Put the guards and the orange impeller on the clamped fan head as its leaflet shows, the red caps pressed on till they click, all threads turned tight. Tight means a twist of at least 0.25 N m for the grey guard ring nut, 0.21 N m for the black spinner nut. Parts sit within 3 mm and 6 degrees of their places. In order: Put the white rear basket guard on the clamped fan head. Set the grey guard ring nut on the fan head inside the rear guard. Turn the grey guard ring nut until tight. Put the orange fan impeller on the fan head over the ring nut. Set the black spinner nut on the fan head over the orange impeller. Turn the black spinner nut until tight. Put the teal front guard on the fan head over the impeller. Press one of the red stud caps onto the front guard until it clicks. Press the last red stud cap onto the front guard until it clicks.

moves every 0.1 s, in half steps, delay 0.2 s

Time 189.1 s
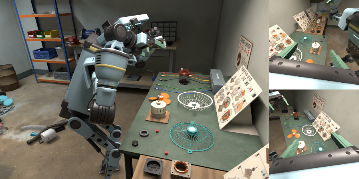C526 R517557453571547552570461440110e462600395 L534581558500540408403523510110e505623639

hold
B499499500
B498496499
B496492499
B493487499
B491483498
B489480497
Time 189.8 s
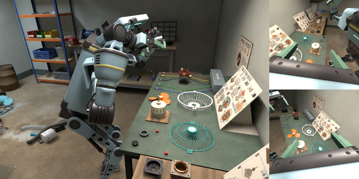C526 R516557451572547552569461440110e461600393 L534581557499539408403523511110e504623637

B487477497
B485474497
B483471496
B482469496
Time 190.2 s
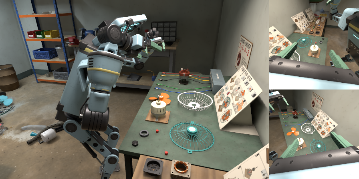C526 R512557442572547551569461439110e456600384 L530581547499540408403523511110e501623628

B481466496
B480464495
B480463495
B479463495
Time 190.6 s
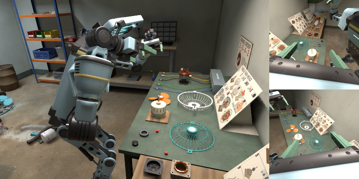C526 R504557426573547550568461438110e448600369 L524581531498539408403523512110e496623612

B478462495
B478462495
B479463495
B480464495
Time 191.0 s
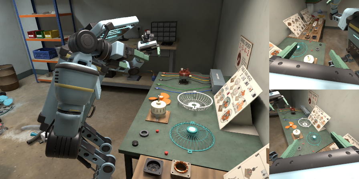C526 R495557408573547549567461437110e438600352 L517581512496540408404523514110e490623594

B481465496
B481466496
B482469496
B484471496
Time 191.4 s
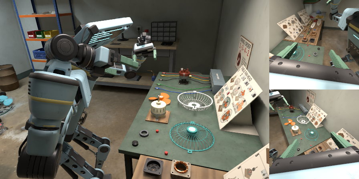C526 R486557390574547548566461436110e428600335 L509581494495540408404523515110e483623576

B486474497
B488478497
B489482497
B491485498
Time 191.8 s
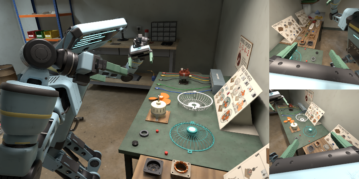C526 R478557375575547547566461436110e420600321 L502581479494540408404523516110e478623562

B494488499
B496492499
hold
hold
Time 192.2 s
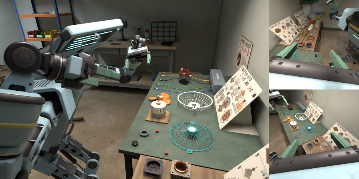C526 R474557368575547547565461435110e415600314 L499581472493540408404523517110e475623554

hold
hold
hold
hold
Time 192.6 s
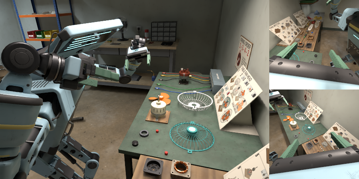C526 R474557367575547547565461435110e415600313 L499581471493540408404523517110e474623554

hold
hold
L516516511506496499460
L534536523515492497460
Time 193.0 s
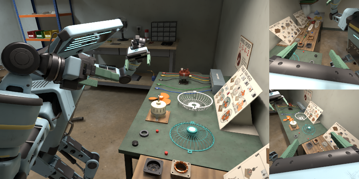C526 R474557367575547547565461435110e415600313 L499581471493540408404523517110e474623554

L554556537524488494460
L566568546530486494460
L572574549532484494466
L571574551532484494500
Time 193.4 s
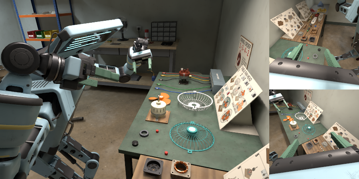C526 R474557367575547547565461435110e415600313 L507590477500551414404524514067e473622557

L573574553534482494500
L575576554534482493500
L573576553534484493500
L573574553534484494500
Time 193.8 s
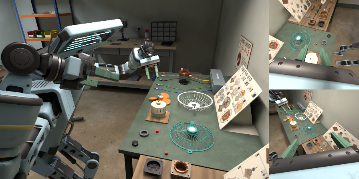C526 R474557367575547547565461435110e415600313 L523607488513570430404525508040e472620562

L573572553532482492500
L573572553532482492500
L573572555532482492500
L573570555534482493500
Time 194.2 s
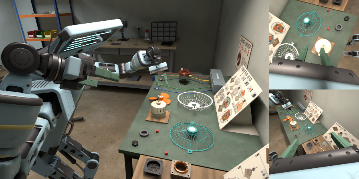C526 R474557367575547547565461435110e415600313 L539623500524584451404529503040e472617563

L573570553534484493500
L573570553532484492500
L569570551532482492500
L560566545530484494500
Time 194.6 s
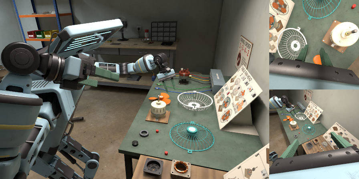C526 R474557367575547547565461435110e415600313 L557641513533592480406534499040e475615559

L539556528524488494500
L516542513517492495500
L504524503509496498500
hold
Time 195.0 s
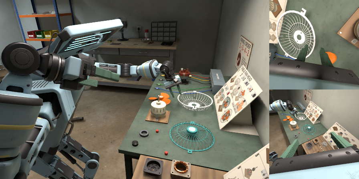C526 R474557367575547547565461435110e415600313 L566652520537593499407537496040e477615554

hold
hold
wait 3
L507518504500498500500
L517536507
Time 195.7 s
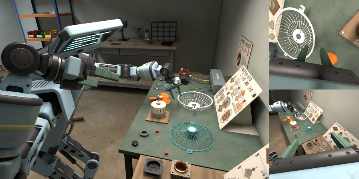C526 R474557367575547547565461435110e415600313 L566654520537593501407537496040e477616553

L521546506
L522546504
L518542504
L514534503
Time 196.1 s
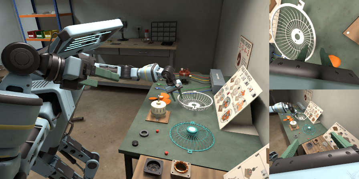C526 R474557367575547547565461435110e415600313 L569660521537593502407537495040e478618550

L508518502
hold
L500500500
L500500500500500500460
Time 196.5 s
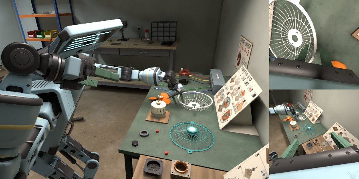C526 R474557367575547547565461435110e415600313 L572668522537593502407537495040e479619547

hold
L500500500
hold
hold
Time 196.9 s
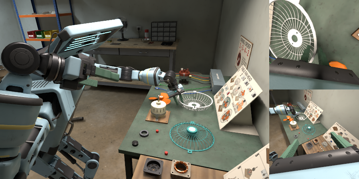C526 R474557367575547547565461435110e415600313 L572668522537593502407537495012e479619547

hold
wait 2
L500476500
L496450497e501488506
L480426490
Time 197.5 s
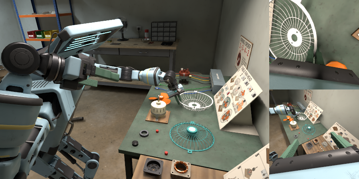C526 R474557367575547547565461435110e415600313 L572668522537593501407537495006e479619547

L459418482
L440420472
L425434465
L418442461
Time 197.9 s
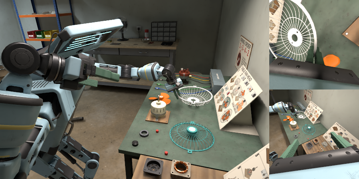C526 R474557367575547547565461435110e415600313 L567654520537593502407537495006e478616551

L414442459
L414442459
L416440461e498474518
L418440461e502448523
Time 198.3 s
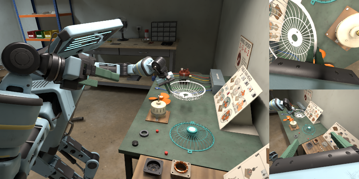C526 R474557367575547547565461435110e415600313 L550640512538593502407538495006e475615558

L416442461e501430525
L414442460e500420522
L414442460e502416513
L412446458e501414504
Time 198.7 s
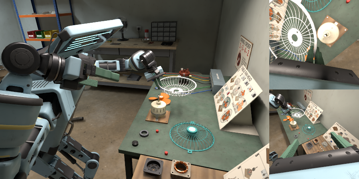C526 R474557367575547547565461435110e415600313 L530626503538593502408538495006e475601564

L416460461e498418500
L427486465e493428503
L444518475e496464499
L464540485e500502498
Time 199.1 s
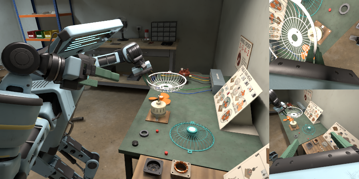C526 R474557367575547547565461435110e415600313 L513616495538593502407538495006e475588565

L482552490
L491558494500500500500
L496556497
L498550500
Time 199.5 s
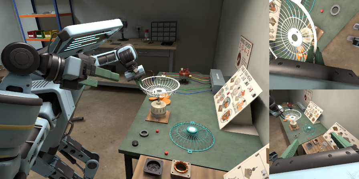C526 R474557367575547547565461435110e415600313 L505623491537593501407537495006e475586565

L500542500
L500524500
L500506500
hold
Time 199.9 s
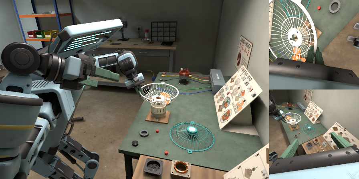C526 R474557367575547547565461435110e415600313 L504634491537593502407537495006e475592565

hold
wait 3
L500508498498498498500
L500518498496494497500
L500522498
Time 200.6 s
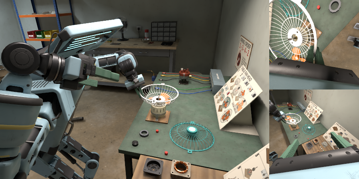C526 R474557367575547547565461435110e415600313 L504635491537593502407537495006e475593566

L502518500498498498500
L502516500
L500516500
L500516500
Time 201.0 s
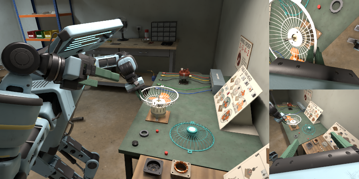C526 R474557367575547547565461435110e415600313 L504640490538592501408538492006e474595566

L500514500
L500510500
hold
hold
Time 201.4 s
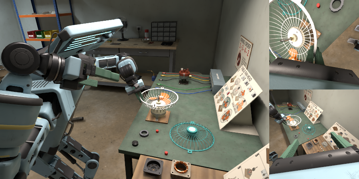C526 R474557367575547547565461435110e415600313 L504643490538592501408538492006e474598566

hold
L500500500500500500524
hold
hold
hold
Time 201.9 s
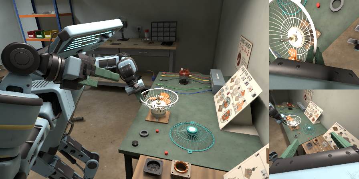C526 R474557367575547547565461435110e415600313 L504644490538592501408538492014e474598566

hold
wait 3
L492480500
L482458500500498500500
L474436499498494502500e502462498
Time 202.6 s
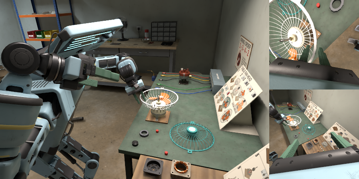C526 R474557367575547547565461435110e415600313 L504643490538592501408538492030e474597566

L471426502495486503500e500452498
L477438522491472504500
L491458547487460506500
L503472576482450507500
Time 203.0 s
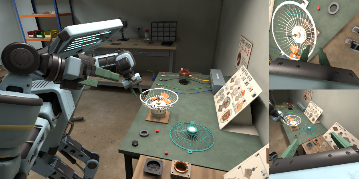C526 R474557367575547547565461435110e415600313 L499631491537593501408537486030e474590566

L510478594478444506500
L509484600477444504500
L505484599477444502500
L497484597480444500500
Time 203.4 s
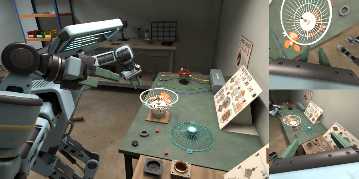C526 R474557367575547547565461435110e415600313 L499624505533594501418529450030e465589578

L489484598480444498500
L479484598481444494500
L471484594481446492500
L468484589482448490500
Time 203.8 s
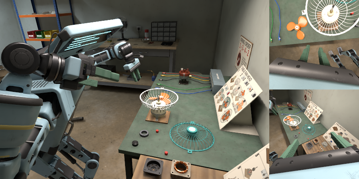C526 R474557367575547547565461435110e415600313 L499620527532595499447518417030e447591593

L468486581484452491500
L470488569487458493500
L477490557489466494500
L484494538493476496500
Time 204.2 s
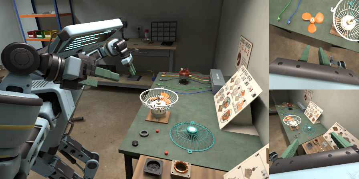C526 R474557367575547547565461435110e415600313 L492617547539592500484507401030e424591603

L491496525495486497500
L495498513498494498500
L497498504500498500500
L500500500
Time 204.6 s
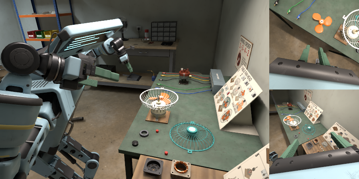C526 R474557367575547547565461435110e415600313 L488615556542591502504501400030e412590605

hold
hold
hold
R502502498502500502500
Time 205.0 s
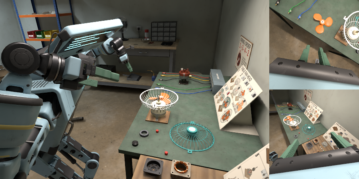C526 R474557367575547547565461435110e415600313 L488615557542591502505500400030e412590605

R504504499504500503500
R506508499505502503500
R507510497509502506500
R509512498511502508500e510514502
R513514498512502511500e514514503
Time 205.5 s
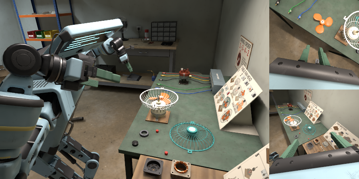C526 R474558367574547547565463434110e415601313 L488615557542591502505501400030e412590605

R515516499512502511500e514518503
R516518499514502511500e511518504
R518520500516502513500e513520505
R520522502517502516500e517520505
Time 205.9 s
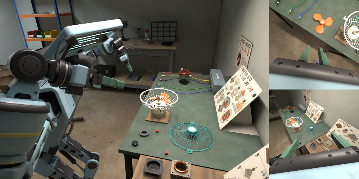C526 R477561366572548551567474430110e417604314 L488615557542591502505501400030e412590605

R521526506519502518500e521526506
R522526511519500518500e523524509
R524528513518500520500e525524509
R527530518520500522500e530524512
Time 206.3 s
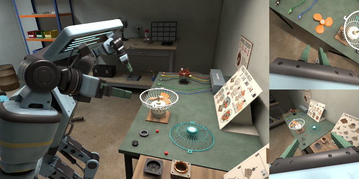C526 R481566367567549556568491427110e421609315 L488615557542591502505501400030e412590605

R528530524520498522500e536524515
R529528530518498522500e538522516
R530530534518498524500e538520516
R528530542517496526500e543518519
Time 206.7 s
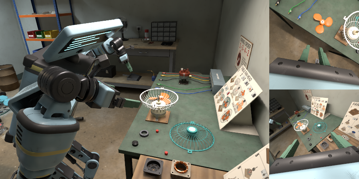C526 R487572371558550564568513428110e427614318 L488615557542591502505501400030e412590605

R527528548515494527500e547516522
R528528554513494527500e550512524
R525528560511494529500e552508527
R522526564509492528500e553504529
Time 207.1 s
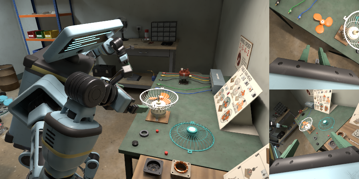C526 R493578380546551572565535433110e437618322 L488615557542591503505501400030e412590605

R521524569505492527500e555500531
R518526575500492529500e557496532
R511524578498492528500
R507522579495494527500
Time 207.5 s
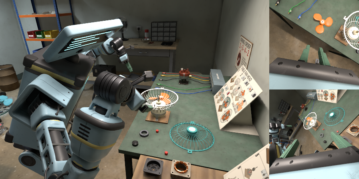C526 R499584394531555578559553439110e448619328 L488615557542591503505501400030e412590605

R503522578493494525500e550482534
R501524578489494524500e548476534
R497524575485496524500e548472536
R493524574484496521500e548468538
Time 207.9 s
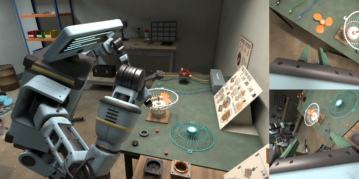C526 R501589411514563577550562440110e461616335 L488615557542591503505501400030e412590605

R492526570480498518500e544466537
R489528563478500518500e540462536
R488528559476502516500e537460538
R488530553475502511500e532458535
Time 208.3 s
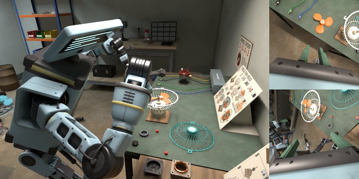C526 R500595427500573568542562433110e471609344 L488615557542591503505501400030e412590605

R489530547474504509500e529456536
R490532541474506509500e526456536
R489532533474508507500e522456535
R493530527473508505500e520456534
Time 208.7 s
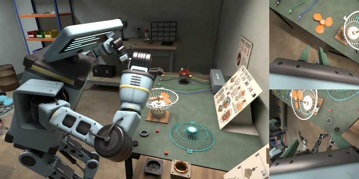C526 R497601439493585553534552421110e479600352 L488615557542591503505501400030e412590605

R494530521473508503500e516456532
R497528516475510501500e513460529
R498526510476510499500e509458526
R499524506476510497500e507458526
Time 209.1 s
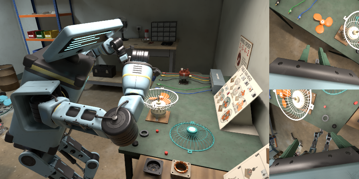C526 R496608446492593535527535411110e483590359 L488615557542591503505501400030e412590605

R502522502478510498500e506464524
R502522500480510496500e504472519
R505518497482508496500e503474517
R503516496484508497500e500472518
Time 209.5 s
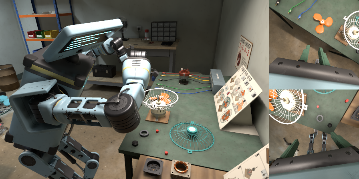C526 R495614448494598518520519404110e485582365 L488615557542591502505501400030e412590605

R505510495487508495500e499472514
R505510495489506496500e500480512
R503508496490506498500e500484510
R503506496494504499500
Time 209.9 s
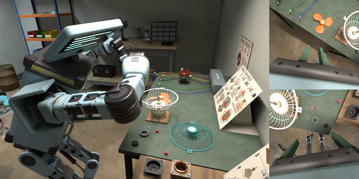C526 R496617447498600506514506401110e485576368 L488615557542591502505501400030e412590605

R503502496496502497500
R500502498
hold
hold
